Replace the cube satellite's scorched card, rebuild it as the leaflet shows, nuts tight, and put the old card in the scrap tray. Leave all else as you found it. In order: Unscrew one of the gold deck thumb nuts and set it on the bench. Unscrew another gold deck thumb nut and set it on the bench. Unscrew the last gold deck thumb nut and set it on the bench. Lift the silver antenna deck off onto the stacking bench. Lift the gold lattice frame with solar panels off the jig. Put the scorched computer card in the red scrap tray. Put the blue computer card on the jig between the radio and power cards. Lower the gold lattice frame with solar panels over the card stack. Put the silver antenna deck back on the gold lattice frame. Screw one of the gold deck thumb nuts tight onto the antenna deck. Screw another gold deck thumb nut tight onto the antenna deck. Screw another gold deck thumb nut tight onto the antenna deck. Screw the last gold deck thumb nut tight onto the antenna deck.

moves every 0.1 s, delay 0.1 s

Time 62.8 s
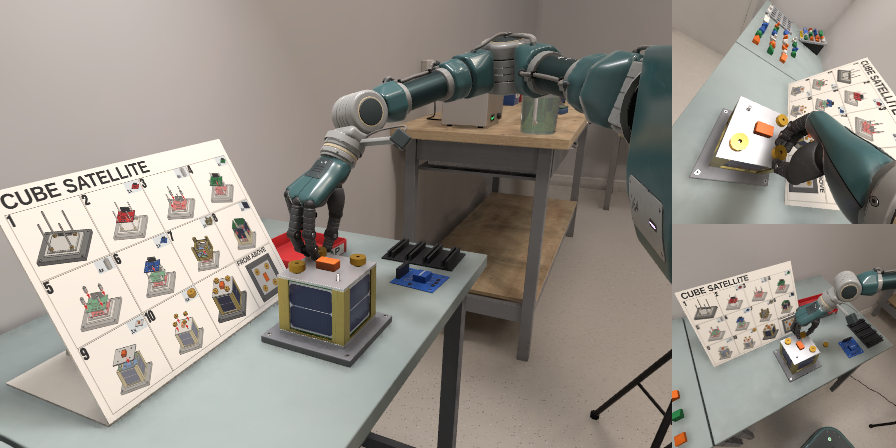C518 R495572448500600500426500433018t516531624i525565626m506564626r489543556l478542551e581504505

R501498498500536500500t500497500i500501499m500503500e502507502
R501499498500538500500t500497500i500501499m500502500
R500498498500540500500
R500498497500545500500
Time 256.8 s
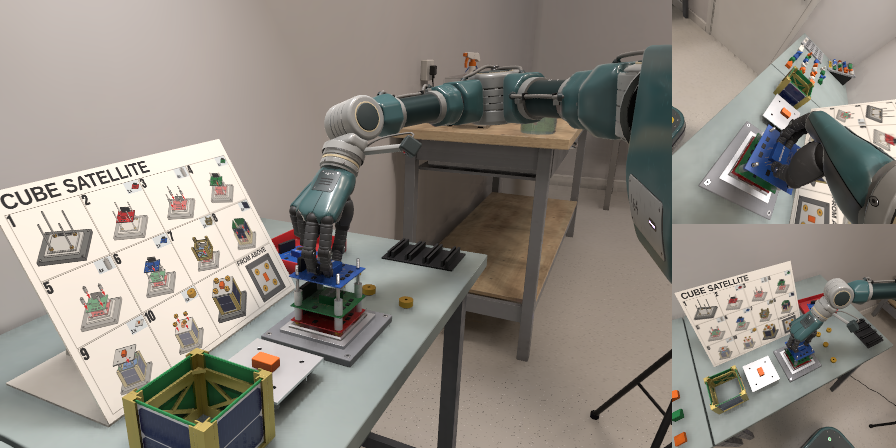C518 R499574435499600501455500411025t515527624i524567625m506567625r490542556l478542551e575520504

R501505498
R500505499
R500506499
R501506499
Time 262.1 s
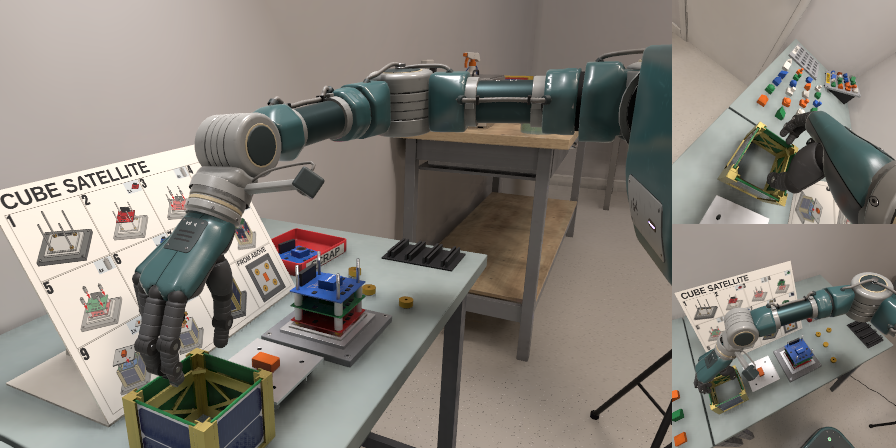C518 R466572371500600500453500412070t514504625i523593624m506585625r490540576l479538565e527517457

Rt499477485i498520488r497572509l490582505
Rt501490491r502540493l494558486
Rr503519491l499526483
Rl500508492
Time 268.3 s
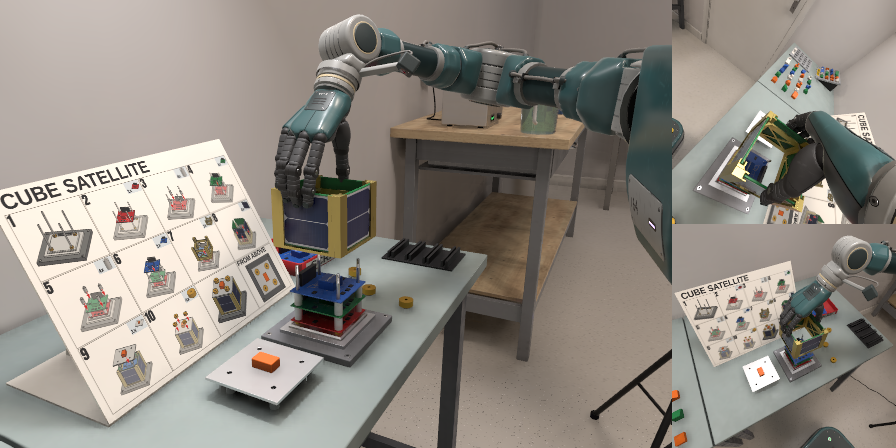C518 R498546435500600500453499412096t515488623i520599625m504600625r488599622l473594607e572511503

R501527499
R500522499t498558496l499500500
R501511499
hold
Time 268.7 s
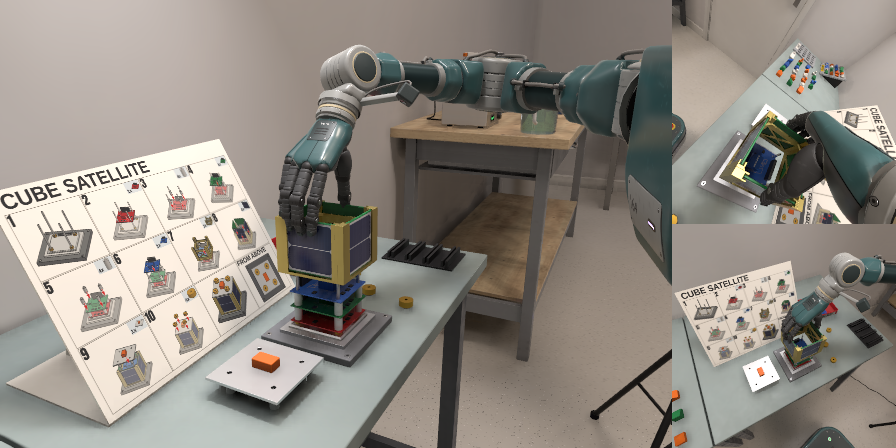C518 R498557436500600500453500412096t515488623i521599625m505600626r488599621l473594607e575514504

Rt499557496
hold
hold
Rl501500500
hold
hold
Rt499557497
Rl499500500
hold
Rt499557497
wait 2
Rl501500500
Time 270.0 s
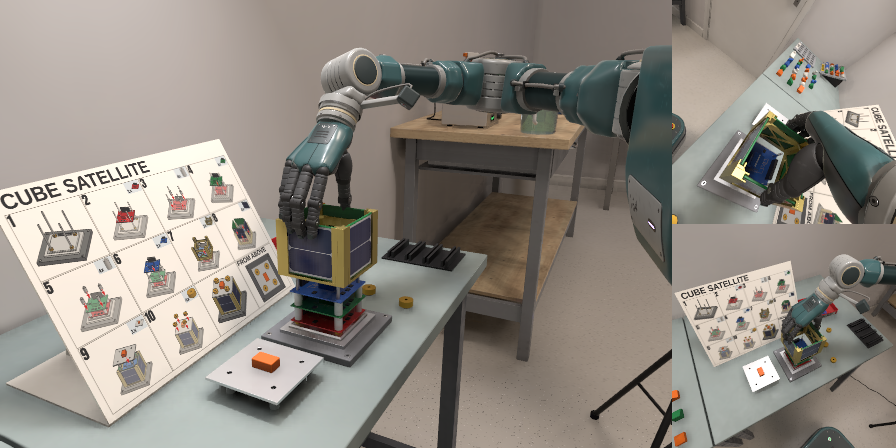C518 R498557436500600500453500412096t515487622i521599625m505599626r488599621l473595607e575514504

hold
hold
Rt500557497
Rl500499500
Rm500476499
Ri499458498l499500500
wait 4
Rl501500500
hold
hold
hold
Rl499500500
hold
Rt500557497
hold
hold
Rl501500500
hold
hold
hold
Rl500499501
hold
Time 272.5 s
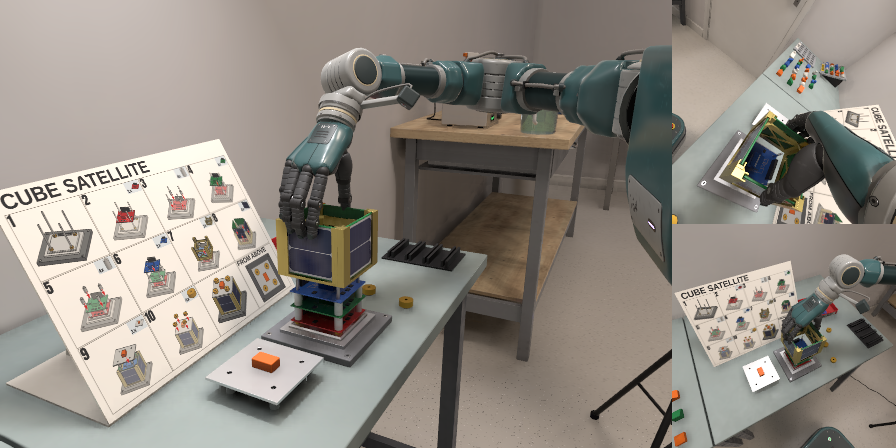C518 R498557436500600500453500412096t515487623i521599625m505599626r488599622l473595607e575514504

hold
Rl499500500
Rt500557497l499501500
Rl499502499
hold
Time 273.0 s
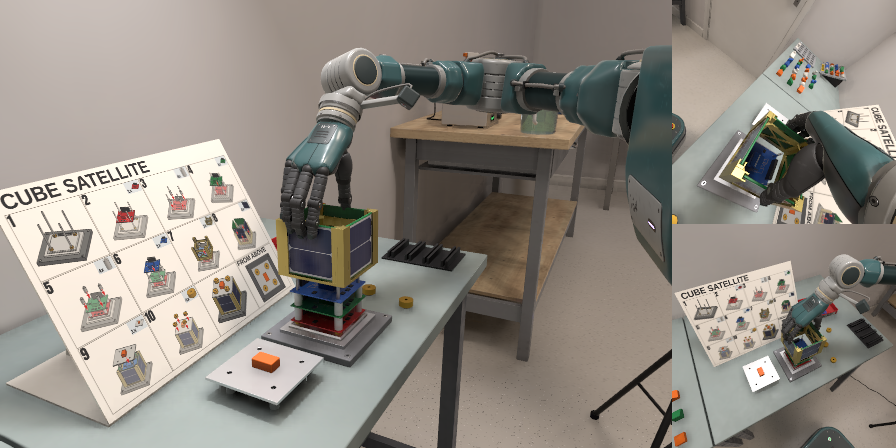C518 R498557436500600500453500412096t516487623i521599625m505599626r488599622l473594608e575514504

hold
Rl500500501
Rm500477499l500498501
Rl500499501
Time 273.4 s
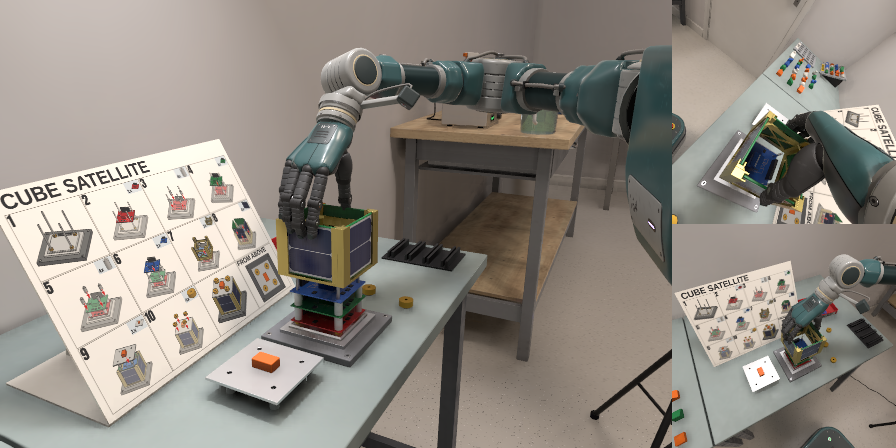C518 R498557436500600500453500412096t516487623i521599625m505599626r488599622l472596607e575514504

hold
Rm500476499l500501499
Rl500501500
hold
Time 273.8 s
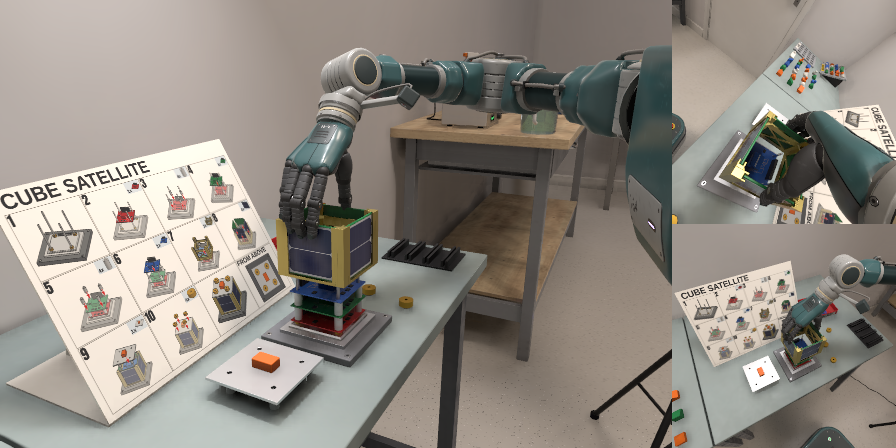C518 R498557436500600500453500412096t516487623i521599625m505599626r488599622l473594607e575514504

Rm500477499
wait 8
Rl501499500
hold
R501499498501499500500
R501499496501498500500i499457498
R500500496l499500500
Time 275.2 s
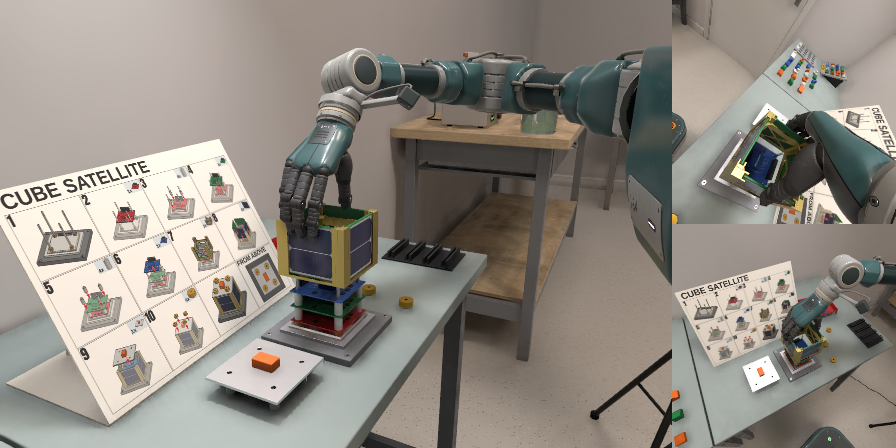C518 R498557436500600500454501411096t516487623i521599625m505599626r488599622l473594607e575514504

R500502497501499501500
R501504498
R502504498t499557497
R501504499
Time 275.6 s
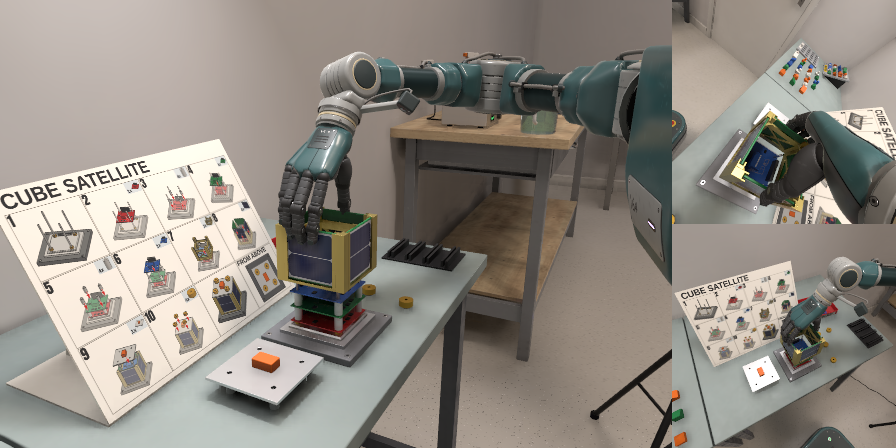C518 R498559435499600501455501411096t516487623i521599625m505599626r488599622l473595607e574515503

R500504499
R500504499
R501504499500500500500
R501504499
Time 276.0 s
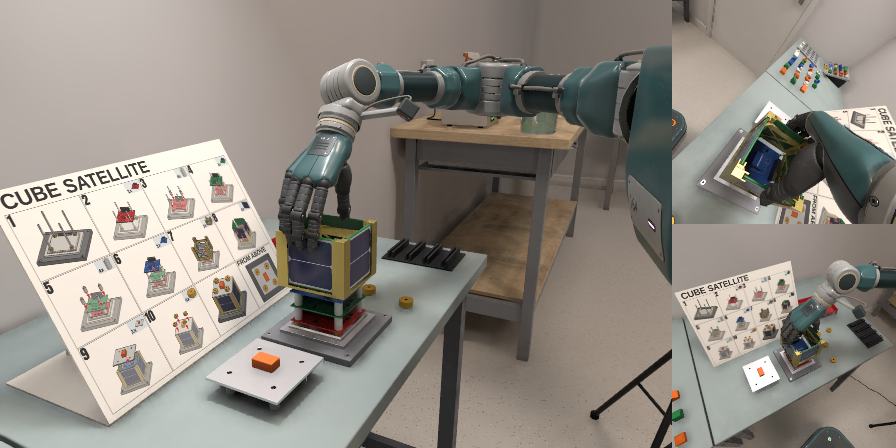C518 R498561435499600501455501411096t516487623i521599625m505599626r488599622l473595607e574516503

R501504499
R501504498
R501504498
R501504498
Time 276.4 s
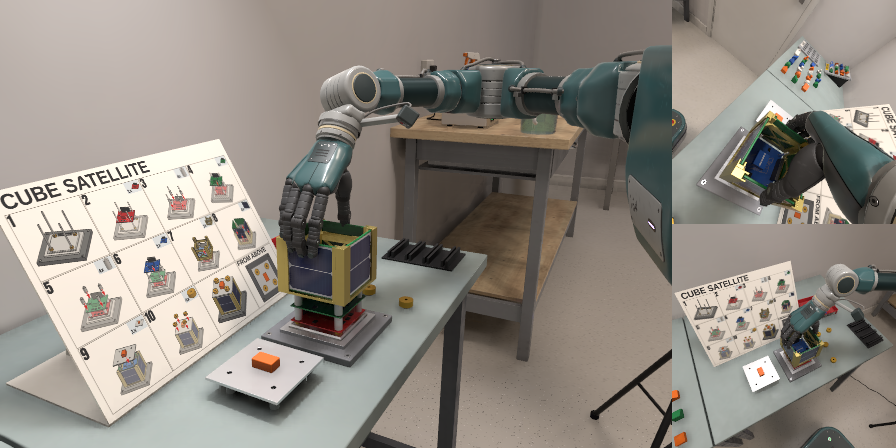C518 R498564435500600501455501411096t516487623i521599625m505599626r488599622l473595607e574517503

R501504499l500501500
R501504499
R501504499
R501504499i499458498r500488501l500498501
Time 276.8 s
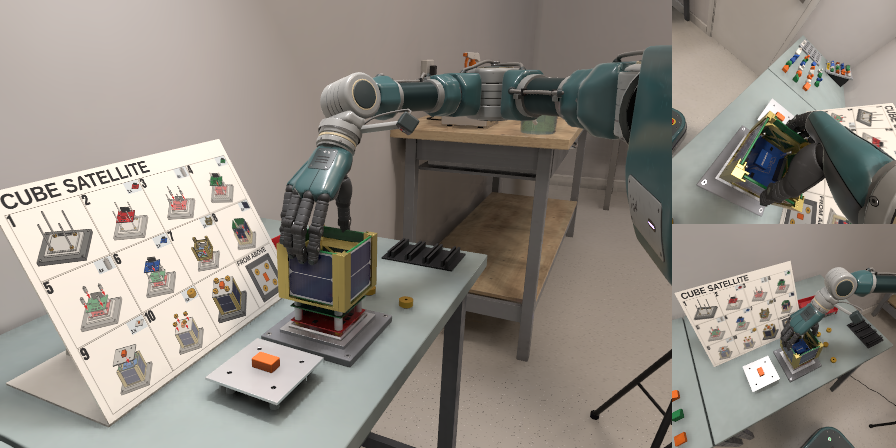C518 R498566435500600501455501411096t516487623i521599625m505599626r488599622l472596607e574518503

R501505499
R500504499i499457498r501487502l500501500
R500504499
R501504498
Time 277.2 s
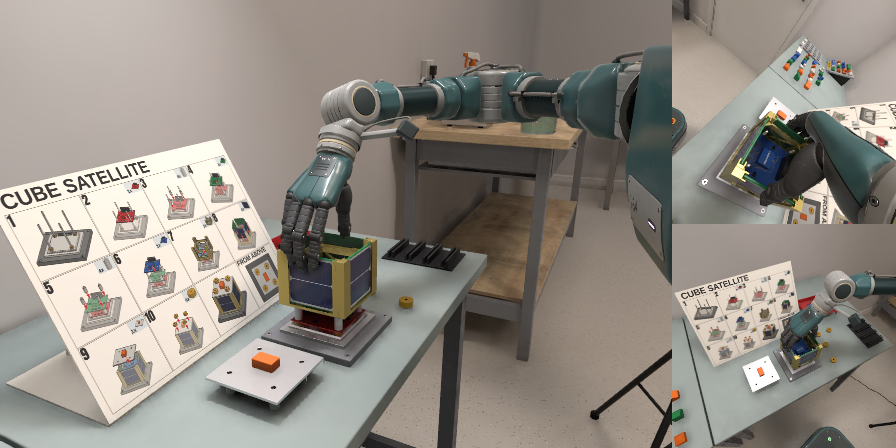C518 R498569435499600501455501411096t516487623i521599625m504599626r488599622l473595607e574519503

R502505498m501477499r501489501l500499501
R501504499
R500504499i499458498
R500504499
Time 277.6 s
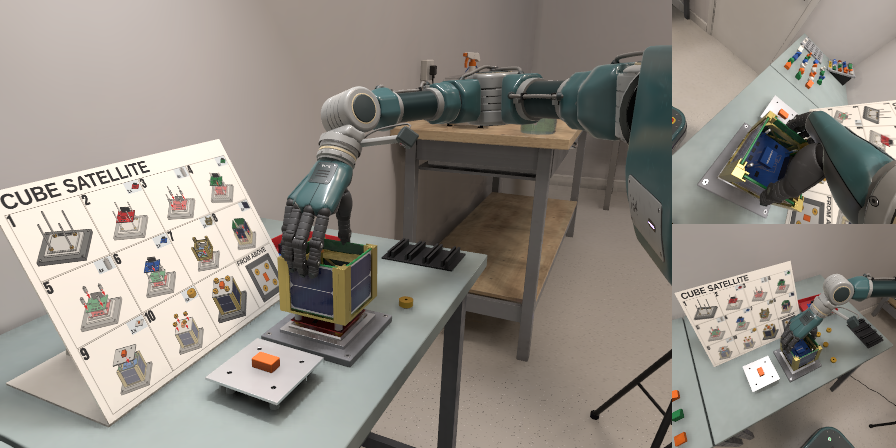C518 R498571435500600501455501411096t516487623i521599625m505599626r488599622l473594607e574520503

R501504498t498557497i499457498l500501500
R501504499l499500500
R501504499i500458498l500499500
R501504499i500457498l500501499
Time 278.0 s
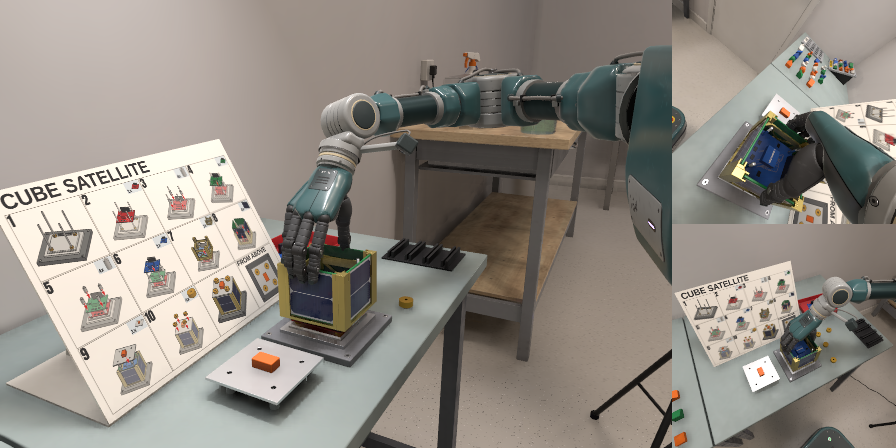C518 R498574435499600501455501411096t516487623i521599625m505599626r488599622l473593608e574521503

R501504499m500476499l500504498
R501504498l499505498e500499500
R501504498
R501504498l499503499
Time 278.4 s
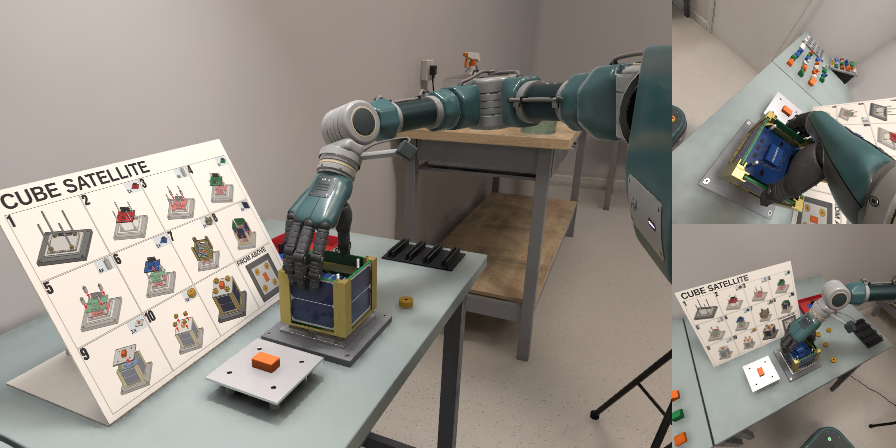C518 R498576435500600501455501411096t515487622i522599625m505599626r488599622l473593608e574522503

R501505499
R501504499t499557497i498458498m500477499l500499500
R501504499
R501504499i499457498l500501500
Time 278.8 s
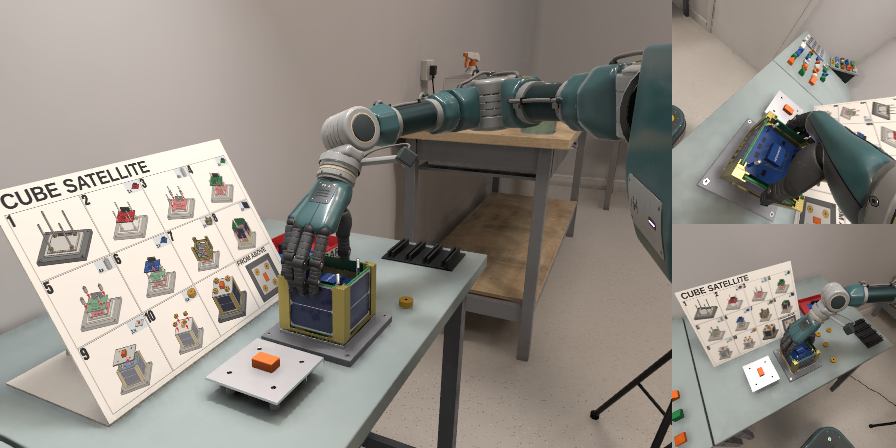C518 R498578435499600501455500411096t515487623i521599625m505599626r488599622l473594607e574522503

Rm501476499
hold
Ri499458498m500477499l500498501
Rm500477499
Ri499457498m500476499l499500500
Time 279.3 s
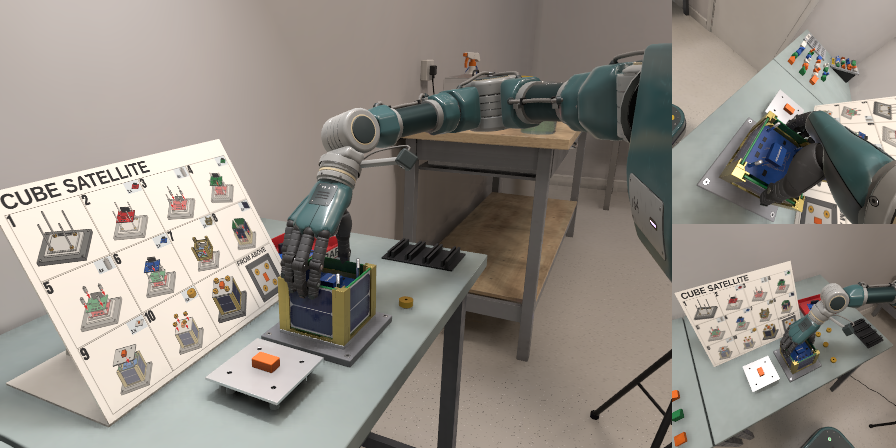C518 R498579435499600501455501411096t515487623i521599625m505600626r488599622l473595607e574522503

Rl500501500
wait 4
R501500499t499538502i500472501m501484500r500493501
R501499499t499509502i500493501m500496500r500498500
R501498499t500499500i500501500m500501500r500501500
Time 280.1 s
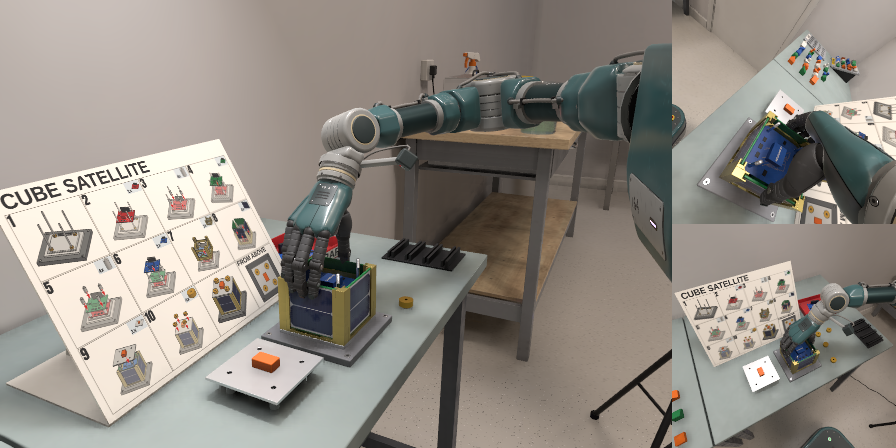C518 R498579435499600501455501411096t515487622i521599625m505600626r488600622l472595607e574522503

Ri500501500m500501500r500501500l500501499
Rt500499500i500501501m500501501r500502500l500502499
Rt500499500i500501501m500502501r500502500l500503499
Rt500496498i500506498m500507498r500507499l499508496
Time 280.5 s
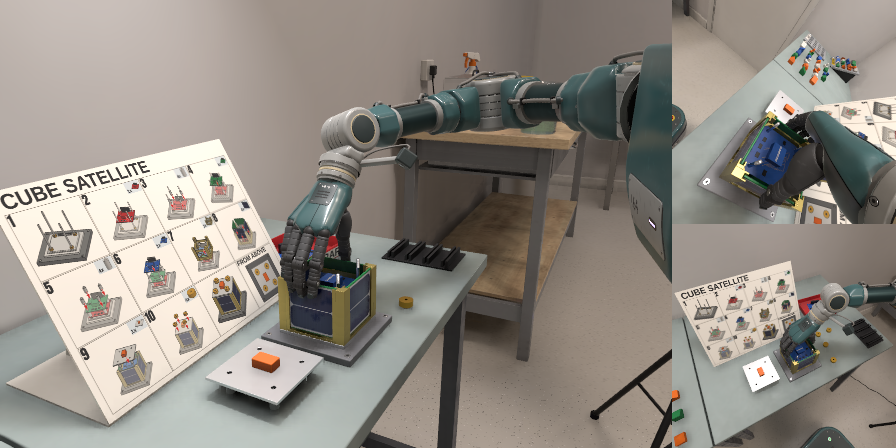C518 R498579435500600501455501411096t515484622i521603624m505602626r488602622l472596606e574522503

R501499499t500492495i500511494m500512494r500512495l500511493
R501493499t500495497i500514492m500509495
R501485499t500499498i500510493l500507495
R501478499t502501500i500504497
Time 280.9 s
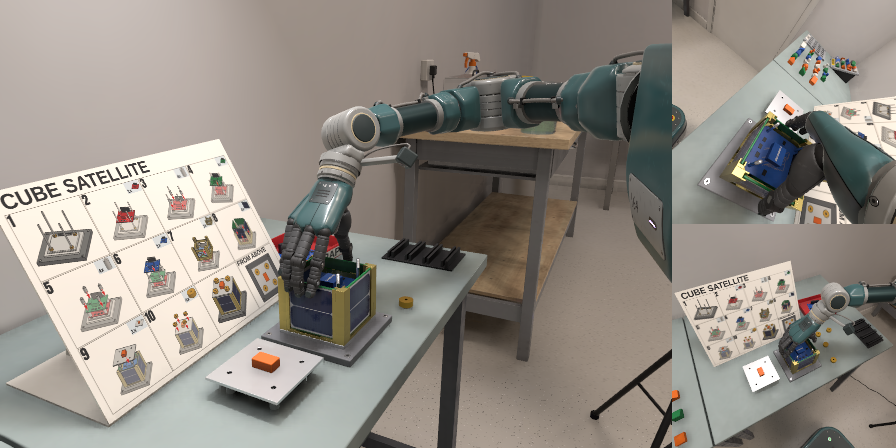C518 R498578435500600501455501411096t516478618i521612622m504613622r488613618l473605602e574522503

R501477499i500498500
R500480499t501500500l499504497
R500485498l499504497
R500492498t498500500
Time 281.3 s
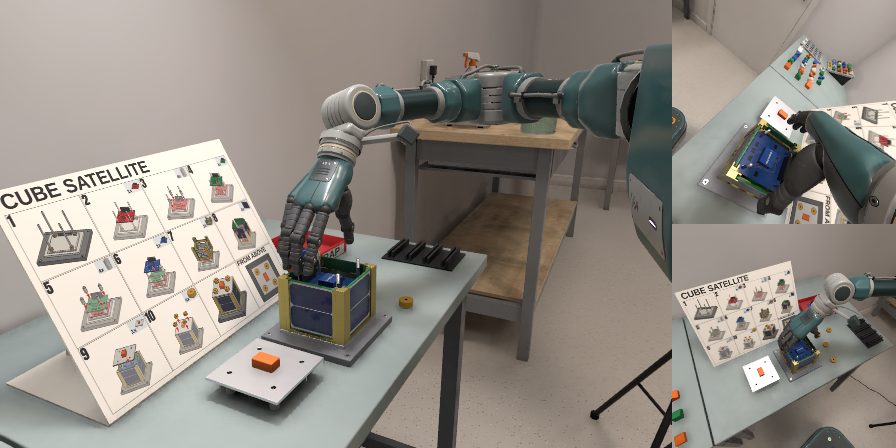C518 R498569435499600501455501411096t517479618i521615619m504614621r488615617l473607601e574519503

Rl499504497
R501499499l499504497
Rl499504497
Rl499504497
Rt500501500i501499500l499503498
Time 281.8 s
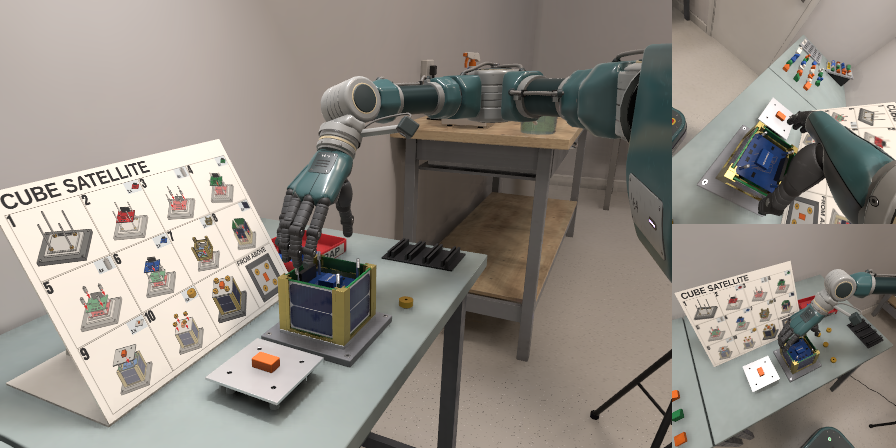C518 R498567435500600501455501411096t516479618i521614619m504614621r488615617l473609599e574519503

Rt500502502i501497502m500499501r500491502l499501499
Rt500505503i502495503m501497502r500465501l501480508
Rt500507504i502493504m501494503r501435479l505446503
Rt500506503m502494503r502440454l507434475
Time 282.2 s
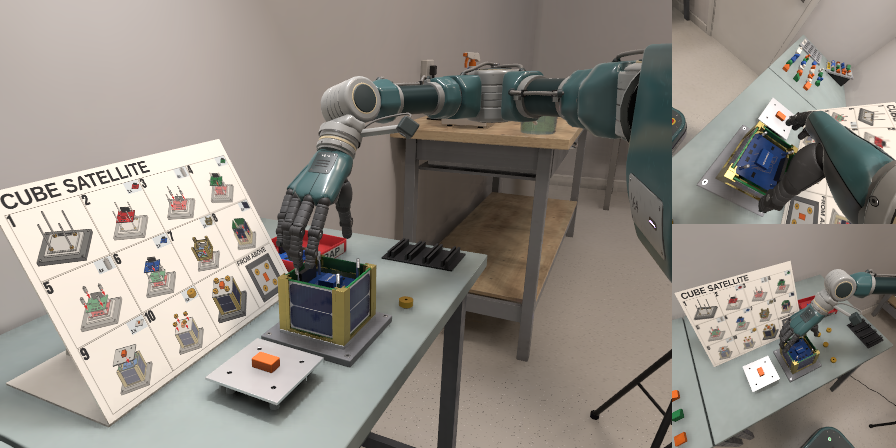C518 R498567435500600501455501411096t516483621i522610622m505612623r487588619l473596605e574519503

Rr503467456l505455454
hold
Rl500499487
Rr500500498l501500498
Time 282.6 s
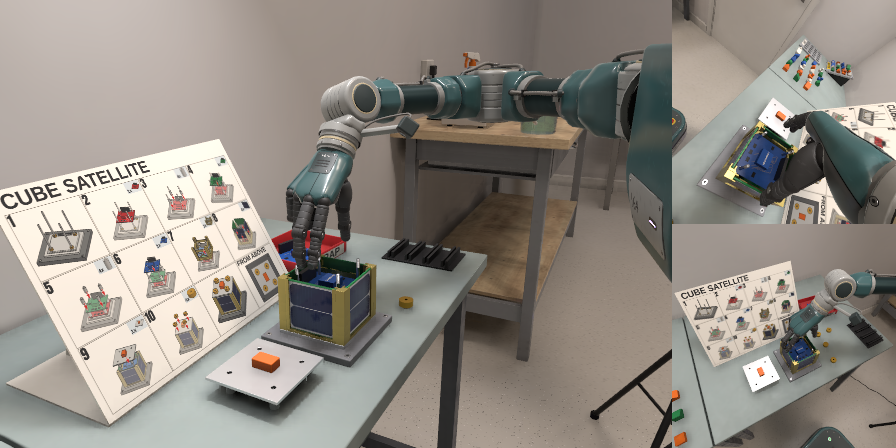C518 R498567435500600501455501411096t515487623i523606624m507607625r490539572l479538563e574519503

Rr500500498l501500498
R499500496t500506501i500490501m500494500r500501495l500501497
R497499492t500511501i500485501m500488500
R494499486t500513501i500486500m500487500e488496495
R491499480500500500500t500511500i500488500m500487500
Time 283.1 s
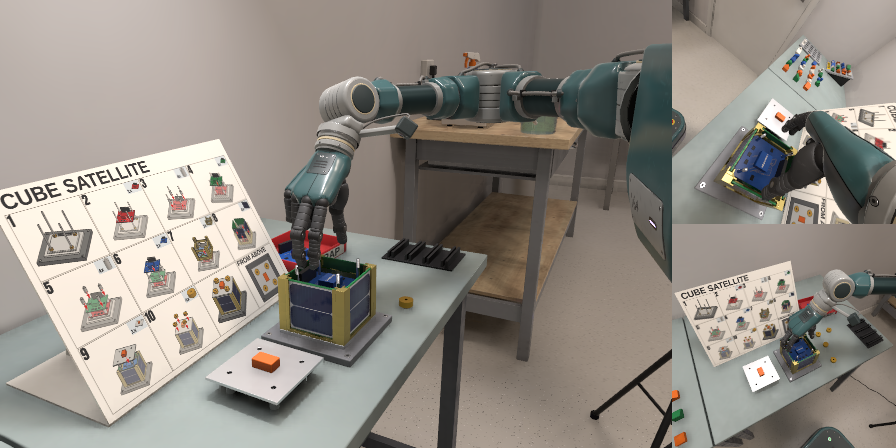C518 R497567434500600501455501411085t515495624i523593625m507598625r490540567l479539560e573519503

R488500476i500487500m500488500
R487500473i500487500m500488500
R486500472500501500500t500504499i500488500m500488500
R486500471t500510500i500490500m500488500
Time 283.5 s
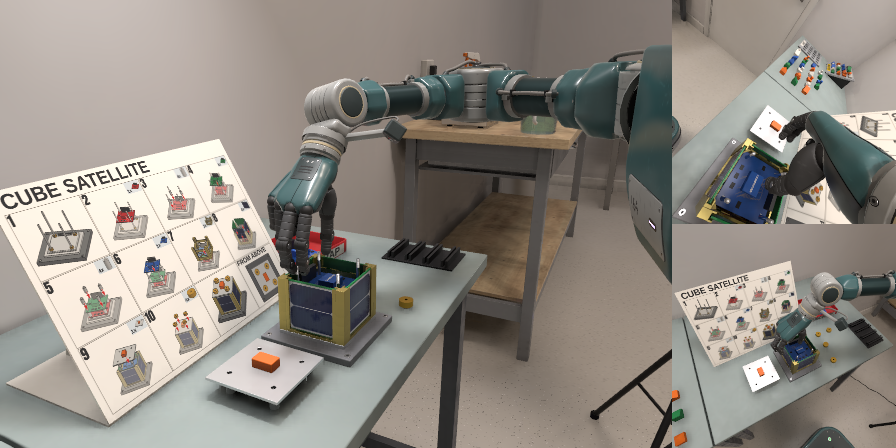C518 R492567424500600501455501411060t515504624i523577625m507582625r490540566l478539560e565518499

R486501471t500513500i500496500m500489500
R486502471t500512500i500497500m500495500
R487505471500501500500t500511500m500497500e478501483
R487508472t500505499i500496499m500497499e479499483
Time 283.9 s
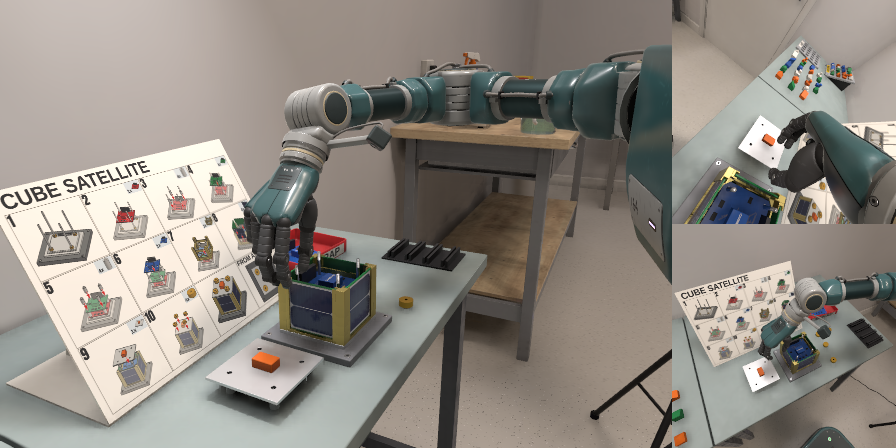C518 R486568413500600501454501411036t515518624i523570625m507570625r490540566l478539560e555518493

R488512474t502522494i499487497m499487496r500500497l500500498
R489517477t500502500i500500501m500500501r500500499l501500500
R491520481t500511498i500497500m500496499r500500499l501500499
R494525486499501500500t499492503i501507502m500506502r500500501l500500501
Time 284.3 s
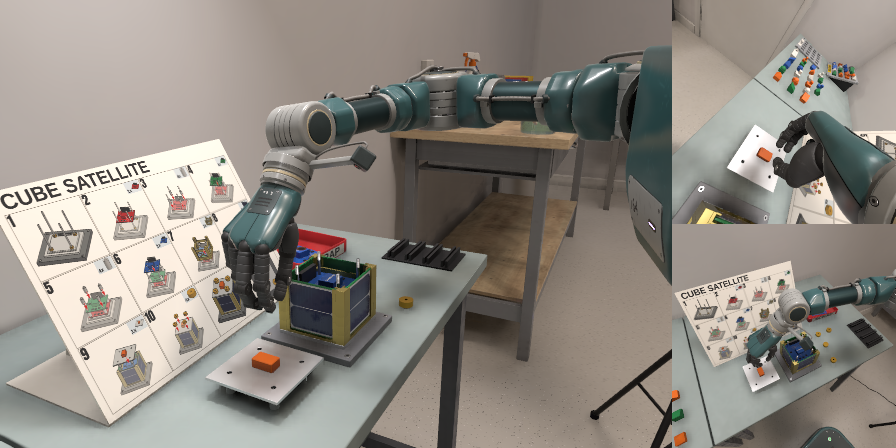C518 R481574403501600501453501412018t516531622i523564625m506565624r490540565l479539559e546519486

R497524492t499494502m500504501r500500501
R499522496l500500501
R500516498
R501512499
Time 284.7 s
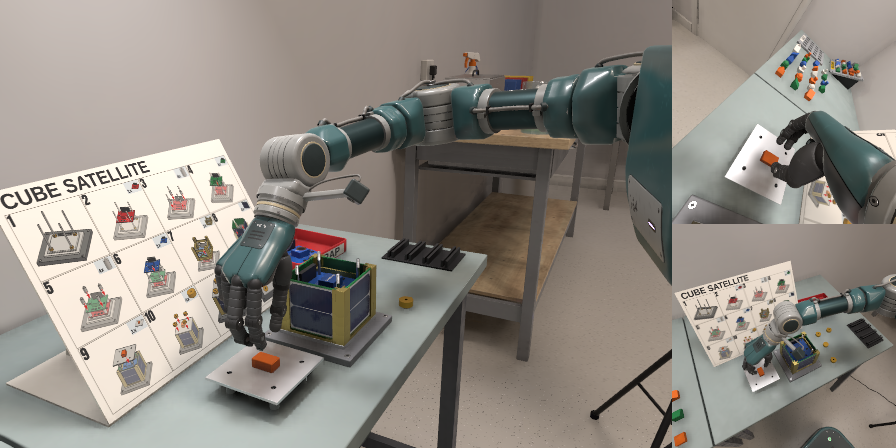C518 R479583400501600500453500412028t515526625i524569626m506568625r490540566l478539560e544525483

R501507499
hold
hold
hold
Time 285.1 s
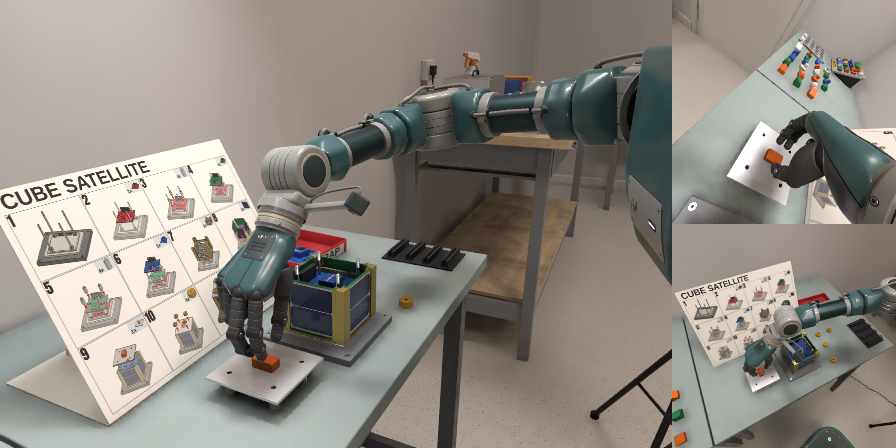C518 R479586400501600500453500412029t515525625i524569626m506569625r490540566l479539560e544527482

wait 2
R500506499
R500513499
R500516499
R499513499
R500508499e500502499
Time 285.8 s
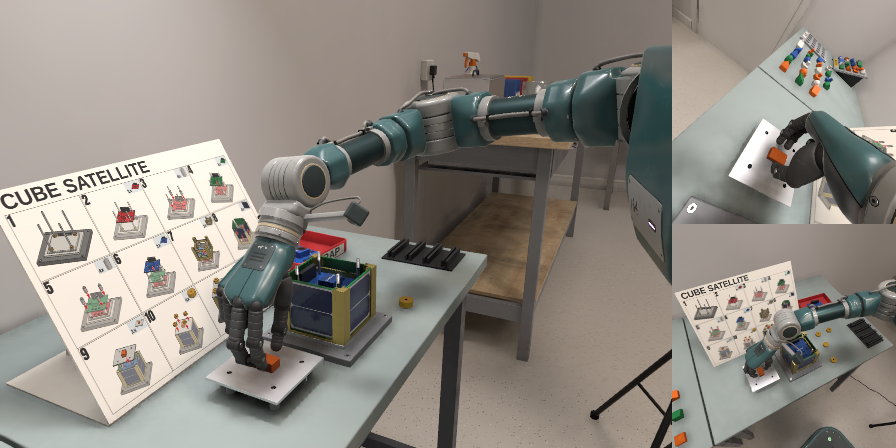C518 R479590400501600500453500412029t515525625i524569626m506569625r490540566l479539560e544529482

hold
hold
Rt500504500i500495500m500497500
Rt500506500i500493500m500492500
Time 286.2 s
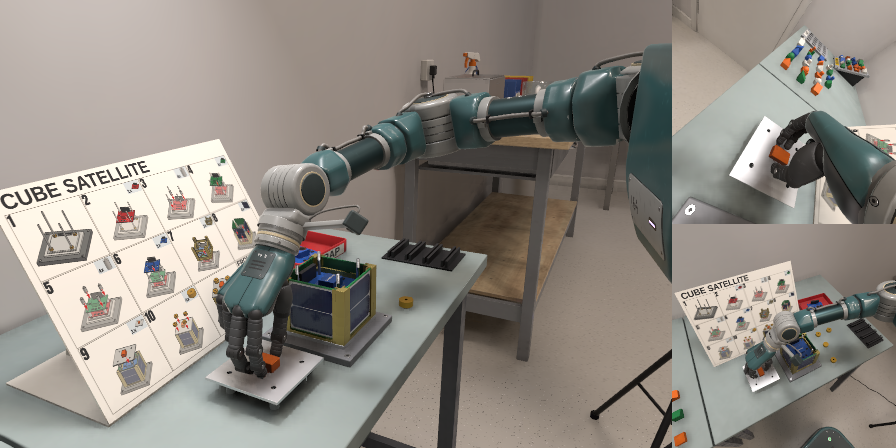C518 R479592400501600500453500412029t515525625i524569626m506569625r490540566l479539560e544529481

Rt500506500i500493500m500495500
Rt500505500i500494500m500495500
Rt500501499i500497499m500499499
Rt501509497i499494498m500495498r500500499l500500499
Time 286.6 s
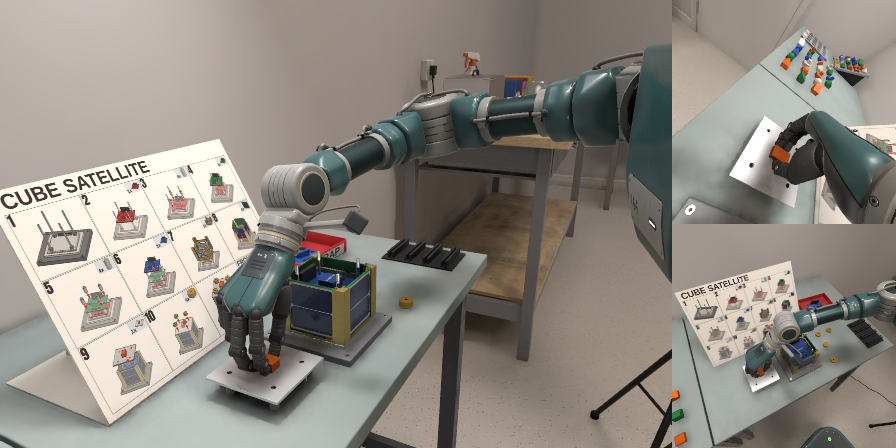C518 R479592400501600500453500412017t515530625i524562626m506563626r490540566l479539560e544529481

Rt502518494i498491497m500492497r500500497l501500497
Rt502524492i498488496m499490496
Rr500500497l501501497
Rm499490496r500500497
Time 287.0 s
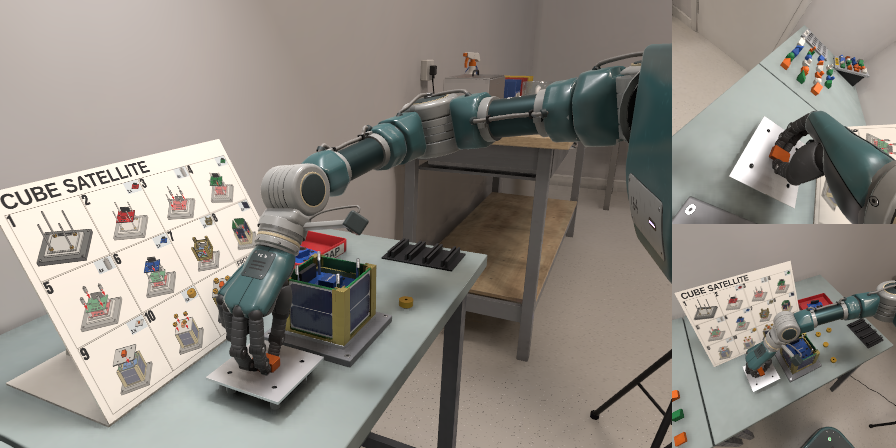C518 R479592400501600500453500412015t515531624i524561626m506561625r490540563l479539557e544529481

Rl500500498
Rt503523492r500500497l500500498
hold
Rr500501497l500501498
R501494499
R501485499
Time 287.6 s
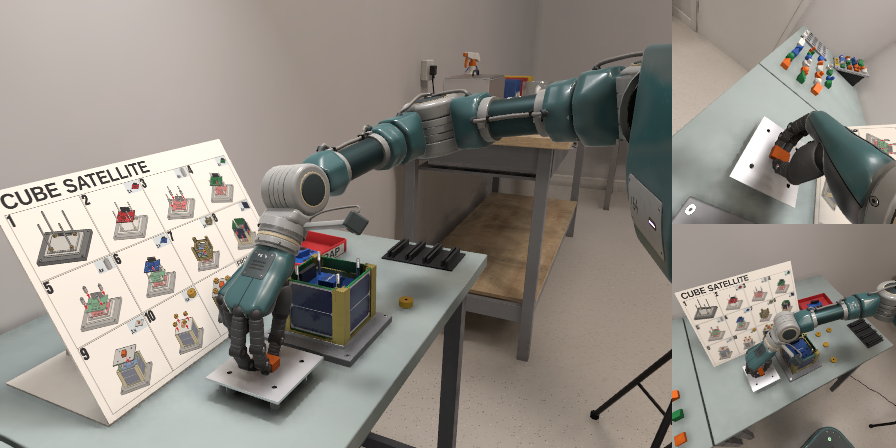C518 R479592400501600500453500412014t515531624i524561626m506561625r490540559l479540553e544529481

R501472500i498488496r500501498l500501498
R502461502
R505453507e505477509
R509452513r499502499e510476513
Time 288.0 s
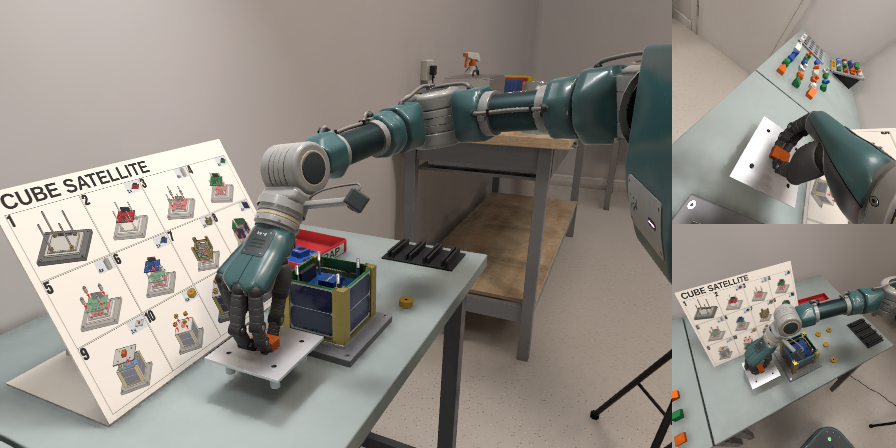C518 R479582401500600500453500412014t515532624i524561626m506561625r490542556l478542551e544525483

R513455521e517479518
R516460528500499500500e522482521
R519467533
R521473537
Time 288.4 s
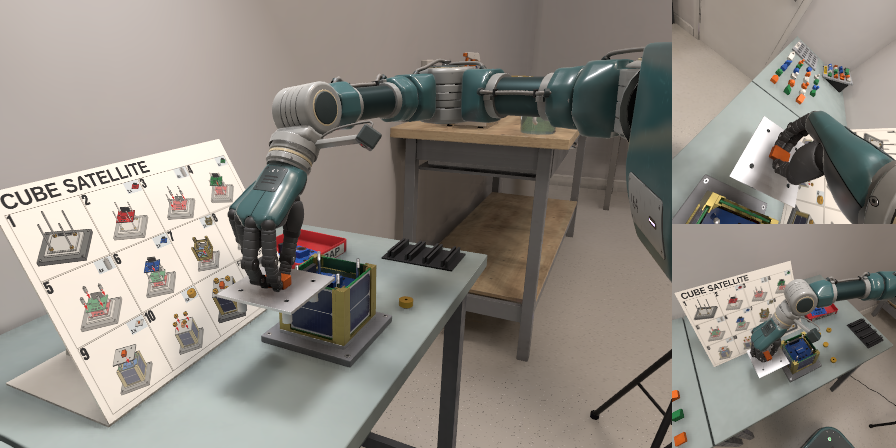C518 R484565409500600500453500412014t515532624i524561626m506561625r490543556l478542551e551516490

R523480540
R524485543
R523493539
R519504533e530503515
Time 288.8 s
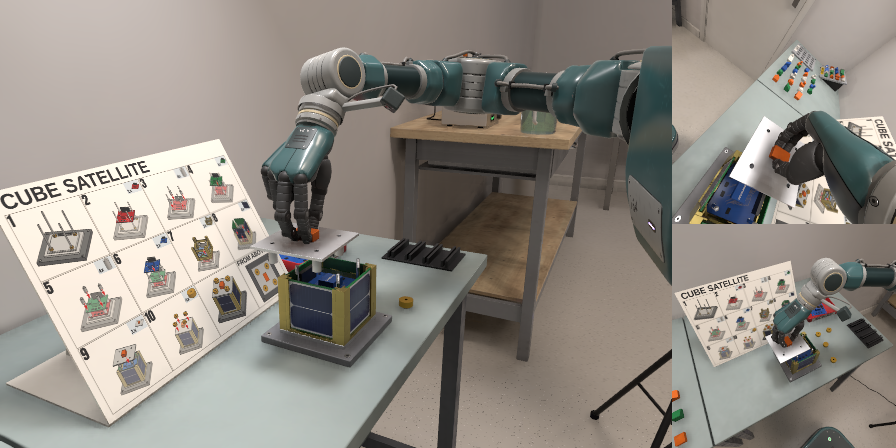C518 R493556426500600500453500412014t515532624i524561626m506561625r490543556l478542551e565514499

R513513521e522504510
R506517510e512505505
R502514502
hold
